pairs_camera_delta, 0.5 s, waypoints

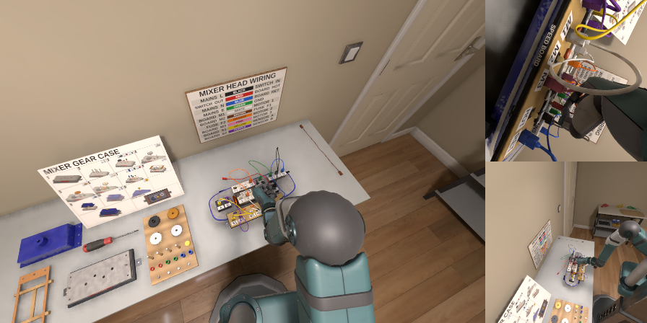R 112 96 801, 51 -43 75, -84 -44 32, 0, tips 18 43 107, 19 55 108, 6 46 62. Base. Head 82 58. Camera 856, 0 -53 -85

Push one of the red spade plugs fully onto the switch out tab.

position x=+0 y=+1 z=+1 rotation rx=-0.1 ry=+0.0 rz=-0.1 thumb thumb_x=+6 thumb_y=+27 thumb_z=-24 index index_x=+6 index_y=-24 index_z=-21 middle middle_x=+0 middle_y=+0 middle_z=+0 | base forward=+0 left=+0 turn_left=+0.0
